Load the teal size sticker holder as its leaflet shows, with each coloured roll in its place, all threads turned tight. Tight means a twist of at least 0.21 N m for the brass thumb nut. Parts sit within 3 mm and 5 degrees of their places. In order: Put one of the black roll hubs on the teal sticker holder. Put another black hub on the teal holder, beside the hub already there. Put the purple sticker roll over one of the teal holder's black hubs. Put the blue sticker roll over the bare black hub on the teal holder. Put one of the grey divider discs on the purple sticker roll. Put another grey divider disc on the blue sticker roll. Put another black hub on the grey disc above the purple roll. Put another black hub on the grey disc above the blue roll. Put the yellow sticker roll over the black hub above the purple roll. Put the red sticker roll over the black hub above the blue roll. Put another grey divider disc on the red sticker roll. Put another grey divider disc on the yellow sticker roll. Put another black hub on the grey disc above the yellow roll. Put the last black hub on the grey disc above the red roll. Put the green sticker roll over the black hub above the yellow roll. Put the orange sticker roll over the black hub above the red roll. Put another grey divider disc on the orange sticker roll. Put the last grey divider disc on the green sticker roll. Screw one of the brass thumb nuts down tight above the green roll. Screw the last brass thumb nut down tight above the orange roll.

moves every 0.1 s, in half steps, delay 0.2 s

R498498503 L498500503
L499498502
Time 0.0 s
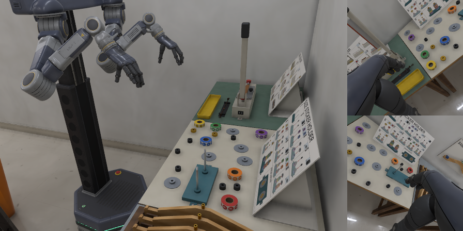C527 R450585501500600500590500456096t515488623i521606624m504606625r487607622l472604602e368578483 L487593596500600500410500544096t515512623i521394624m504394625r487393622l472396602e410585583

L504492498497500498500
L509482490492502494500
L516470480490504491500e515496496
L520458470485506487500e522496496
L525444464480508484500e527492492
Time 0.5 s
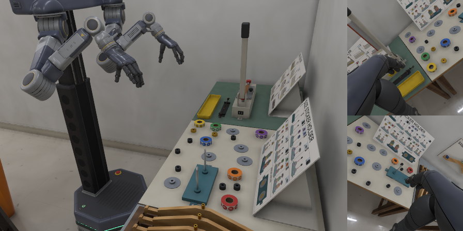C527 R449584501500600500590500456096t515488623i521606624m504606625r487607622l472604602e368578483 L489590594503600497411504545096t515512623i521394624m504394625r487393622l472396602e411584582

L528428459477510480500e533488491
L529414454475512476500e537486491
L528400451473514472500e542484492
L524384451471516468500e549482492
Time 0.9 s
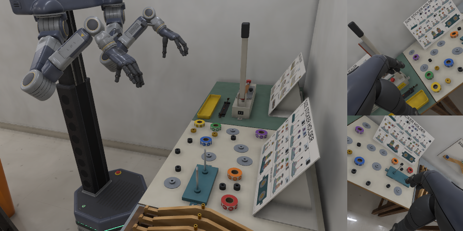C527 R449584501500600500590500456096t515488623i521606624m504606625r487607622l472604602e368578483 L496577584515597482416523549096t515512623i521394624m504394625r487393622l472396602e418582580

L517370453470518465500e555480494
L507360457471520464500e562478498
L495354461474524460500e567476501
L481350463476526457500e570476506
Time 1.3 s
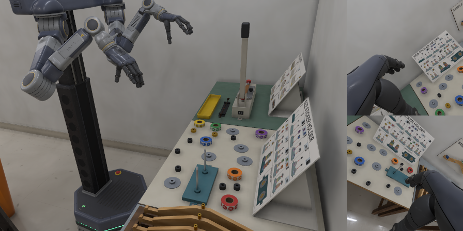C527 R449584501500600500590500456096t515488623i521606624m504606625r487607622l472604602e368578483 L501550572534585460432552552096t515512623i521394624m504394625r487393622l472396602e430577579

L466352468480528455500e573474513
L450360471485530454500e577472518
L435374471491532456500e580470525
L424394470499534456500e580468532
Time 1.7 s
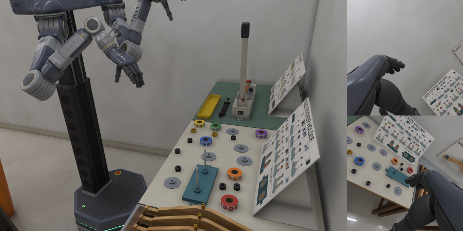C527 R449584501500600500590500456096t515488623i521606624m504606625r487607622l472604602e368578483 L497517563549564441463577553096t515512623i521394624m504394625r487393622l472396602e447570582

R501498503 L415418472506534456500e577468540
L414444471514532458500e577466550
L416470470521530466500e576464556
L426496470528528473500e575460565
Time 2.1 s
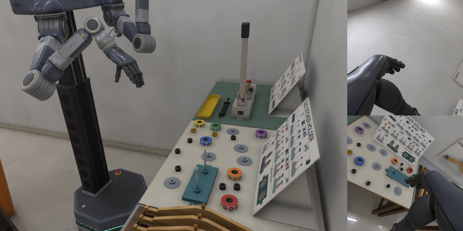C527 R450584501500600500590500456096t515488623i521606624m504606625r487607622l472604602e369578483 L481496555552550430504580560096t515512623i521394624m504394625r487393622l472396602e464562590

L441518473532524481500e571456574
L460536478537518491500e566454581
L480552484540512501500e559452588
L500562493541504511500e550450594
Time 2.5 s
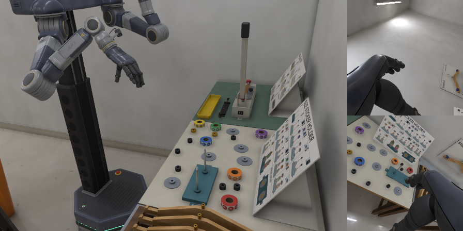C527 R450584501500600500590500456096t515488623i521606624m504606625r487607622l472604602e369578483 L467497547549557434529561573096t515512623i521394624m504394625r487393622l472396602e479552606

L518568502541496521500e543450601
L530570513540488527500e533450602
L539570521536482532500e522452597
Re502500501 L545566530533478534500e512456590
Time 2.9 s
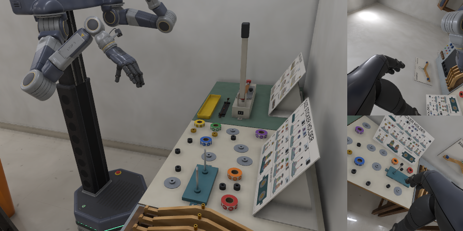C527 R450584501500600500590500456096t515488623i521606624m504606625r487607622l472604602e369578483 L468512546541579455524538589096t515512623i521394624m504394625r487393622l472396602e488540627

L546560536528474533500e504458587
L546552539524472533500e497460575
L544544539520472531500e494466566
L539538538518474527500e491466557
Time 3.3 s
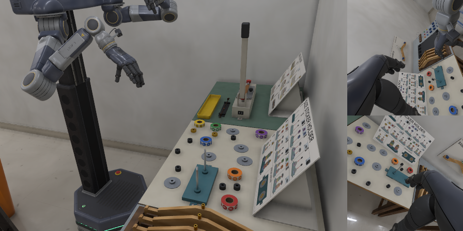C527 R450585501500600500590500456096t515488623i521606624m504606625r487607622l472604602e369578483 L477527554525595482499519598096t515512623i521394624m504394625r487393622l472396602e489531646

L533532537513476523500e489472548
L526524532509478518500e490482539
L521516526507482514500e492484526
L514512519505488511500e493486517
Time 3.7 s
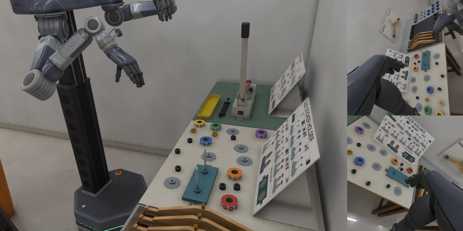C527 R450585501500600500590500456096t515488623i521606624m504606625r487607622l472604602e369578484 L485535562507600496478505597096t515512623i521394624m504394625r487393622l472396602e486525657

L507506512504494505500
hold
hold
L497500501500500500500
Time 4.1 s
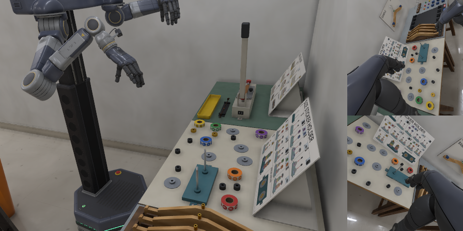C527 R450584501500600500590500456096t515488623i521606624m504606625r487607622l472604602e369578483 L487537566500600500470500595096t515512623i521394624m504394625r487393622l472396602e485523660

hold
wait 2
L496498502
L495498504
hold
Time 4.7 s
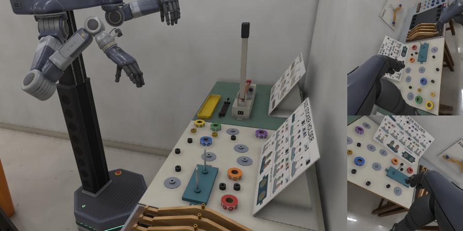C527 R450584501500600500590500456096t515488623i521606624m504606625r487607622l472604602e369578483 L487538566500600500470500595096t515512623i521394624m504394625r487393622l472396602e485523659

hold
hold
L500518517500496500500
L501538534498494499500
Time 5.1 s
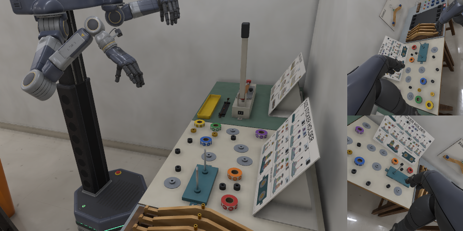C527 R450584501500600500590500456096t515488623i521606624m504606625r487607622l472604602e369578483 L487537566500600500470500595096t515512623i521394624m504394625r487393622l472396602e485523660

L503556550498494499500
L504568558500496500500e483554561
L506574562500494500500e476556568
L505572561500492500500e469554564
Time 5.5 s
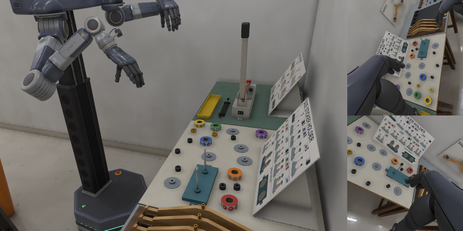C527 R450584501500600500590500456096t515488623i521606624m504606625r487607622l472604602e369578483 L488549575500600500466500594096t515512623i521394624m504394625r487393622l472396602e483532670

L502568557500486500500e465548559
L501562552500482500500
L501548542500484500500
L499536531500488500500
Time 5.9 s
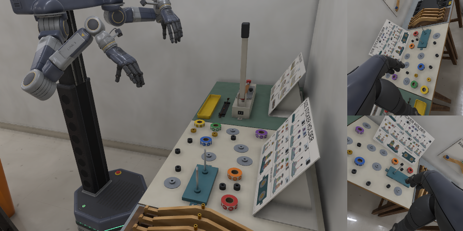C527 R450584501500600500590500456096t515488623i521606624m504606625r487607622l472604602e369578484 L489564588500600499457501590096t515512623i521394624m504394625r487393622l472396602e475543684

L499520516
L498506506502498501500
hold
hold
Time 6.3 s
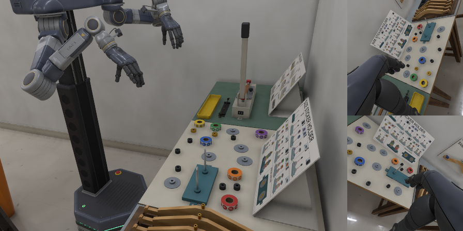C527 R450584501500600500590500456096t515488623i521606624m504606625r487607622l472604602e369578484 L489570592500600500452500588096t515512623i521394624m504394625r487393622l472396602e471547688

hold
Rr500499500
Ri501500500m501500500r500480501l501492504
Ri502500500m502500500r501448487l503463506
Rr502437457l507439486
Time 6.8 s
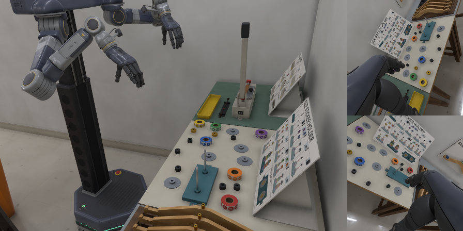C527 R450584501500600500590500456096t515488623i521606624m504606625r487602622l472603603e369578484 L489569592500600500452500588096t515512623i521394624m504394625r487393622l472396602e471547688

Rr502456447l507445457
Ri501500500r502484459l505472452
Rr501498486l501496471
Rr500500498l500501491
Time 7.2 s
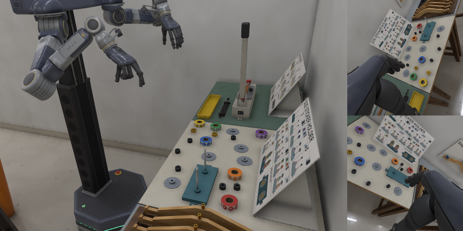C527 R450584501500600500590500456096t515488623i523606624m506606625r490540572l480538570e369578484 L489569592500600500452500588096t515512623i521394624m504394625r487393622l472396602e471547688

R499502502t500504501i500493501m500496500r500500497l500500497
R511520502500498500500t500512501i500485501m500488500
R525542502498496499500t500511501i500486501l500500499
R538564504498496499500t500513500i500489500m500488500
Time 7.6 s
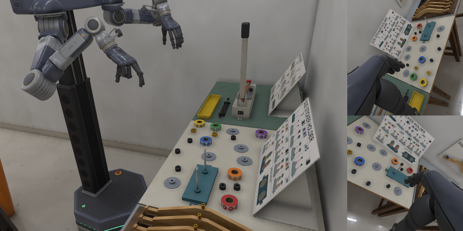C527 R451586501500600500590500456092t515492624i523598626m506602625r490540567l479539560e369579484 L489569592500600500452500588096t515512623i521394624m504394625r487393622l472396602e471547688

R545576504t500512500i500489500m500488500e505528521
R549582502501498498500t500513500i500489500m500488500e508526520
R551584503501494498500t500513500i500490500m501488500e510526521
R551586503498488499500t500505500i500495500m501495500e513522521
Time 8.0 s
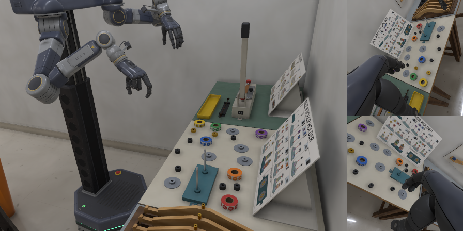C527 R461602502500600500591500458061t515508624i524582626m506586625r490540566l479539560e370585489 L489569592500600500452500588096t515512623i521394624m504394625r487393622l472396602e471547688

R549586502498484499500t500503500i500497500m500495500e512518518
R550586500501476498500t500503500m500496500e514512512
R550584500501470498500t500503500i500497500m500497500e517506507
R550586500499470497500t500502500i500499500m500498500e524502504
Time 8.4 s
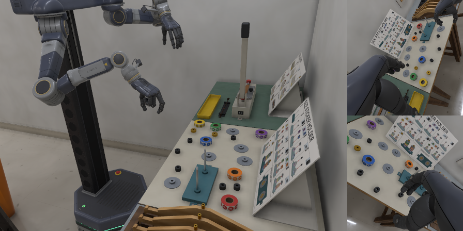C527 R472621502499600500595501470048t515515624i524577626m506578625r490540566l479539560e373589492 L489569592500600500452500588096t515512623i521394624m504394625r487393622l472396602e471547688

R549586502499472497500t500504499i500497499m500497499e532498502
R549584502499476497500t500501500i500501500m500499500
R549582502499480497500
R548578501499484497500
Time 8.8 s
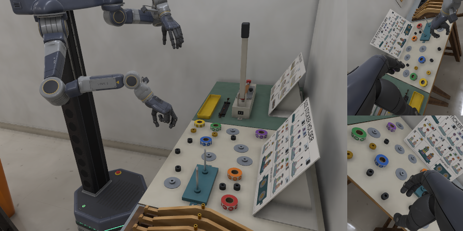C527 R483640503499600500600501491041t515519624i523574625m506575625r490540566l479539560e380588493 L489569592500600500452500588096t515512623i521394624m504394625r487393622l472396602e471547688

R543570500501488498500t500499500m500501500
R532554500501490498500
R522534500499490497500
R510516499
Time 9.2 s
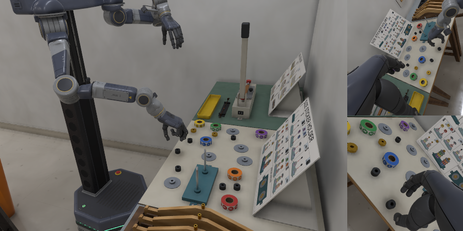C527 R493656503499600500600501502044t515517624i524576626m506576625r490540566l479539560e391588497 L489569592500600500452500588096t515512623i521394624m504394625r487393622l472396602e471547688

hold
hold
hold
hold
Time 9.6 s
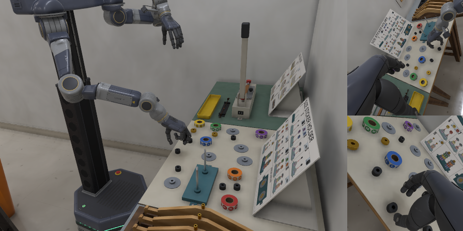C527 R494658503500600500600500504044t515517624i524576626m506577625r490540566l479539560e392588497 L489569592500600500452500588096t515512623i521394624m504394625r487393622l472396602e471547688

hold
R497498501500498500500
R496498502
hold
hold
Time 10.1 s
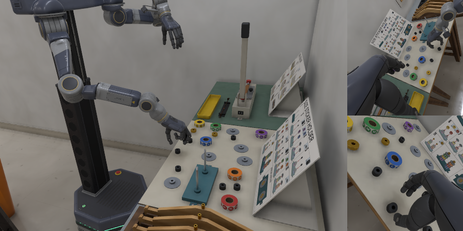C527 R494658503500600500600500505044t515517624i524576626m506577625r490540566l479539560e392588497 L489569592500600500452500588096t515512623i521394624m504394625r487393622l472396602e471547688

R497498501
hold
R497512501
R494538501e510504509
R494552501e514506514
R496546499e514506514
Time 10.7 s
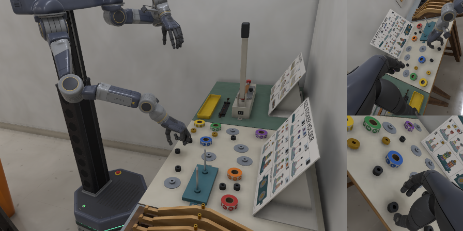C527 R494662503500600500600500505044t515517624i524576626m506577625r490540566l479539560e393588498 L489569592500600500452500588096t515512623i521394624m504394625r487393622l472396602e471547688

R496530499
R496518499
R497510501
R499506502
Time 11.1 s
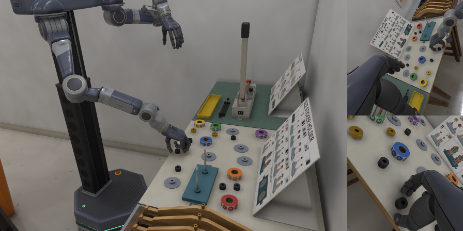C527 R493670503500600500600500505044t515517624i524576626m506577625r490540566l479539560e395590501 L489569592500600500452500588096t515512623i521394624m504394625r487393622l472396602e471547688

hold
hold
hold
R494500501t500505500i500495500m500495500
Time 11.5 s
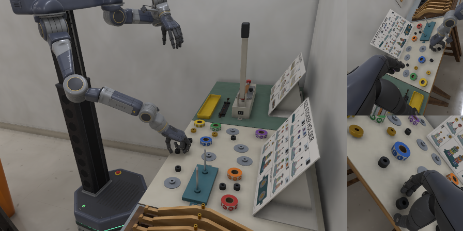C527 R494670503500600500600500505044t515517624i523575625m506576625r490540566l479539560e395590501 L489569592500600500452500588096t515512623i521394624m504394625r487393622l472396602e471547688

R494496501
R496494502t500505500m500495500
Rt500504500i500495500m500495500
Rt500503500i500495500m500495500
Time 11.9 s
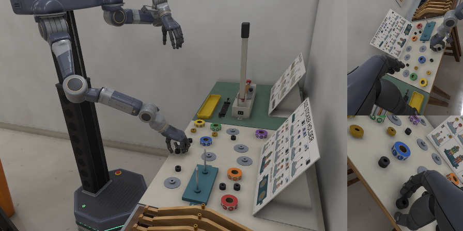C527 R493670503500600500600500505035t515521624i523571625m506572625r490540566l479539560e395590501 L489570592500600500452500588096t515512623i521394624m504394625r487393622l472396602e471547688

Rt500503500i500495500m500495500
Rt500504500i500495500m500495500
Rt500504500i500495500m500495500
Rt500504500i500495500m500495500
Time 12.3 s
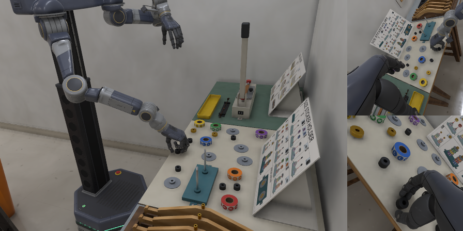C527 R493670503500600500600500505026t515525624i523565626m506566625r490540566l479539560e395590501 L489569592500600500452500588096t515512623i521394624m504394625r487393622l472396602e471547688

Rt500504500i500494500m500495500
Rt500499500i500494500m500495500
Rt500504499i500498499m500498499
R497496501t501512497i499497498m500497498r500501498l500500498
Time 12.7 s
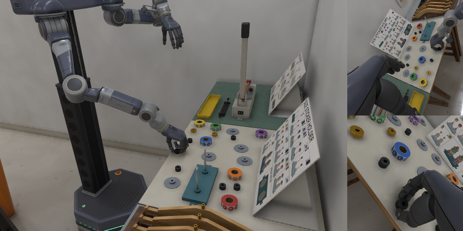C527 R493669503500600500600500505019t515526625i524560626m506561626r490540566l479539560e395590501 L489569592500600500452500588096t515512623i521394624m504394625r487393622l472396602e471547688

R498490499t502520494i499495497m499495496r500500497
R497480498i499493498m499494497r500500497l501500497
R496464499502500501500t501517495i499491497m499491496r500500497l501501497
R496450499t501515496m500491497r500500497
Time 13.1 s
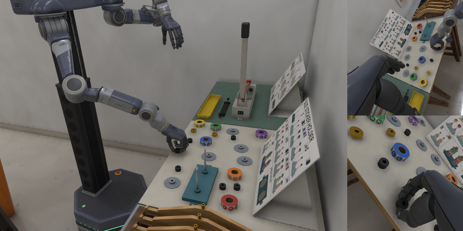C527 R493667503500600500600500505016t516530624i524561625m506562625r490540564l479539557e394590500 L489569592500600500452500588096t515512623i521394624m504394625r487393622l472396602e471547688

R489444502500494500500r500500497l500500498
R479440503500488500500r500500497l500500498e474486475
R469428503500486500500e467482470
R462414503500486500500t502516495r500501497l500501498e461480469
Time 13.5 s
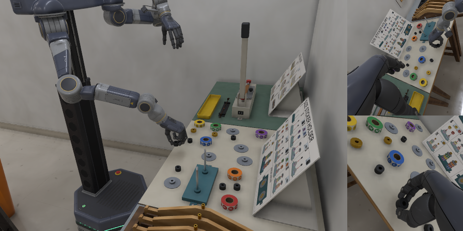C527 R491656503500600500600500509016t515529624i524560625m506561625r490540560l479540554e389588495 L489569592500600500452500588096t515512623i521394624m504394625r487393622l472396602e471547688

R459410504502488501500e462480470
R461408505502490501500e469476472
R462408506r500501498l500501498e472474474
R463408504500496500500
